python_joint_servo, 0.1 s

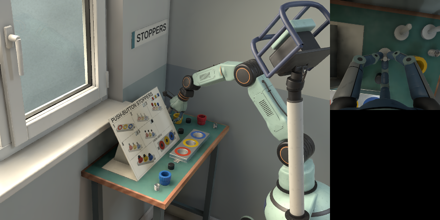R joints 14 27 83 21 37 82, 635 -117 57, 41 7 -91, -30 -93 -21, 11, tips 0 -13 147, 12 7 147, -11 7 147. Torso joints 106. Base. Camera -207 1464 997, 43 -78 -44, -86 -50 5
arm.servo_j([0.249, 0.474, 1.444, 0.366, 0.641, 1.432])
arm.gripper.move(0.011)
arm.move_thumb(0.000, -0.013, 0.147)
arm.move_index(0.012, 0.007, 0.147)
arm.move_middle(-0.011, 0.007, 0.147)
torso.move(0.106)
base.move(0.000, 0.000, 0.000)

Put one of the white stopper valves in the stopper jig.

arm.servo_j([0.252, 0.463, 1.441, 0.367, 0.657, 1.424])
arm.gripper.move(0.000)
arm.move_thumb(0.000, -0.004, 0.143)
arm.move_index(0.000, 0.000, 0.140)
arm.move_middle(0.000, 0.001, 0.141)
